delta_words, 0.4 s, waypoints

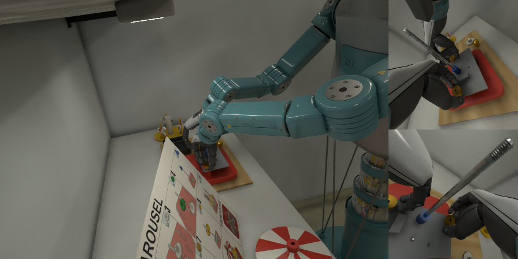R -45 459 812, 0 100 0, -98 0 20, 31, tips 15 24 124, 24 70 125, 7 70 125. L -18 458 690, 0 100 0, 50 0 -87, 31, tips 15 -24 124, 24 -69 125, 6 -70 125. Base. Camera 1338, -6 44 90, 99 13 0

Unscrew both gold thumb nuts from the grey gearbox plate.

R right 0 close 7t500505500i500495500m500494500 L right 0 close 6t500495500i500504500m500505500 B500500500
